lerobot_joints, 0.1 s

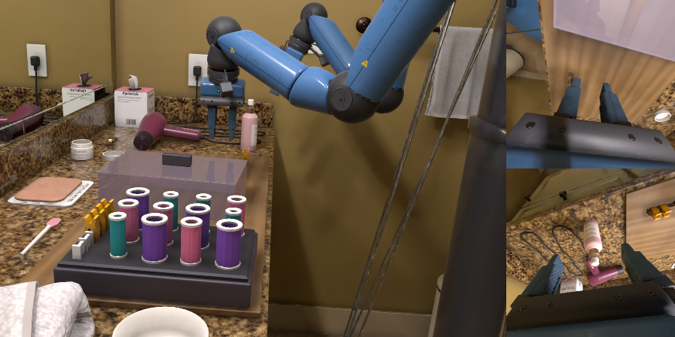R joints 49 -3 133 17 -111 -34, 355 -440 196, 39 -4 -92, 10 99 0, 94. L joints -34 21 92 8 -107 -53, 475 -84 134, 0 -17 -99, 100 0 0, 33. Torso joints 795. Base. Camera 356 1045 399, 4 -96 -29, -100 -6 6
{"right_j1.pos": 48.8, "right_j2.pos": -3.0, "right_j3.pos": 132.8, "right_j4.pos": 16.6, "right_j5.pos": -111.5, "right_j6.pos": -34.4, "right_grip.pos": 100, "left_j1.pos": -33.5, "left_j2.pos": 21.2, "left_j3.pos": 91.5, "left_j4.pos": 8.5, "left_j5.pos": -106.9, "left_j6.pos": -53.5, "left_grip.pos": 35, "t1.pos": 794.9, "forward.pos": 0.0, "left.pos": 0.0, "turn_left.pos": 0.0}

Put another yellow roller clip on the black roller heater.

{"right_j1.pos": 48.9, "right_j2.pos": -3.0, "right_j3.pos": 132.7, "right_j4.pos": 16.6, "right_j5.pos": -111.5, "right_j6.pos": -34.4, "right_grip.pos": 100, "left_j1.pos": -39.3, "left_j2.pos": 23.7, "left_j3.pos": 86.8, "left_j4.pos": 7.9, "left_j5.pos": -103.8, "left_j6.pos": -48.2, "left_grip.pos": 35, "t1.pos": 794.9, "forward.pos": 0.1, "left.pos": 0.1, "turn_left.pos": 0.0}
